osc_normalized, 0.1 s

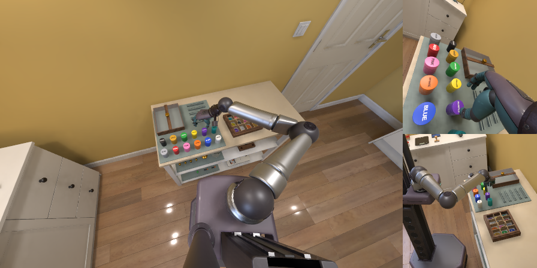R 496 177 109, 0 3 -100, 22 97 3, 54, tips 15 12 125, 24 82 126, 6 82 125, -10 40 66, -21 39 59. Base. Camera 10 156 813, 51 2 -86, 4 -100 0

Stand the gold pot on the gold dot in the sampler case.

[-0.047, 0.133, 0.003, -0.020, 0.000, -0.054, -0.13, 0.000, 0.000, 0.000, 0.000, 0.000, 0.000, 0.000, 0.000, 0.000, 0.000, 0.000, 0.000, 0.000, 0.000, 0.000, 0.000, 0.000, 0.000]
